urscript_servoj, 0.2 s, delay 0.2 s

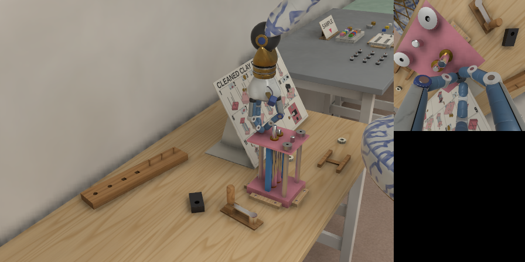R joints -49 32 -4 107 4 41 1, 373 322 202, 0 1 -100, 75 66 0, 14, tips 0 -12 143, 18 -3 144, -8 13 143. Torso joints 585. Base. Camera -532 914 785, 80 -35 -48, -42 -91 -5
servoj([-0.8527, 0.5570, -0.0744, 1.8667, 0.0759, 0.7167, 0.0159])
rq_move(229)
set_thumb([0.000, -0.012, 0.143])
set_index([0.018, -0.003, 0.144])
set_middle([-0.008, 0.013, 0.143])
set_torso([0.585])
set_base([0.000, 0.000, 0.0000])

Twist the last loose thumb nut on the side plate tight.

servoj([-0.8723, 0.5734, -0.0959, 1.8649, 0.0981, 0.7041, 0.1014])
rq_move(255)
set_thumb([0.000, -0.001, 0.137])
set_index([-0.009, -0.005, 0.130])
set_middle([0.006, -0.004, 0.132])
